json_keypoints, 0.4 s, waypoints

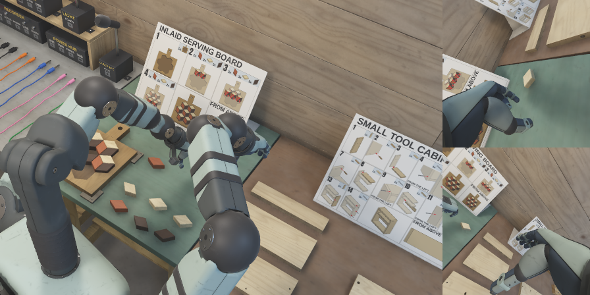R 504 -63 335, 0 0 -100, 100 0 0, 81, tips 13 -10 103, 18 89 104, 3 90 105, -11 90 102. L 579 172 64, -4 3 -100, -94 33 5, 25, tips 12 -14 105, 12 -65 105, 5 -37 62, -9 -34 55. Base. Camera -114 -440 1145, 55 40 -73, 67 -73 10
{"right": {"points": [504.4, -62.4, 454.6, 453.9, -62.6, 334.6, 554.5, -62.6, 334.5], "thumb": [12.5, -10.3, 103.3], "index": [17.8, 89.0, 104.3], "middle": [3.3, 89.6, 105.3], "ring": [-10.6, 89.9, 102.2]}, "left": {"points": [584.3, 167.8, 183.8, 558.3, 178.9, 65.1, 600.3, 164.2, 62.9], "thumb": [12.1, -13.5, 104.7], "index": [12.2, -64.6, 105.3], "middle": [5.4, -36.9, 62.1], "ring": [-8.7, -34.0, 55.1]}, "base": [0.0, 0.0, 0.000]}

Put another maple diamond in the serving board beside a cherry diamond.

{"right": {"points": [504.3, -62.8, 454.5, 453.8, -62.9, 334.6, 554.4, -62.9, 334.5]}, "left": {"points": [639.9, 95.0, 182.0, 619.0, 102.2, 62.0, 660.7, 87.5, 62.0], "thumb": [12.2, -13.6, 104.7], "index": [12.2, -64.5, 105.2], "middle": [5.4, -37.0, 62.2], "ring": [-8.7, -34.0, 55.2]}}
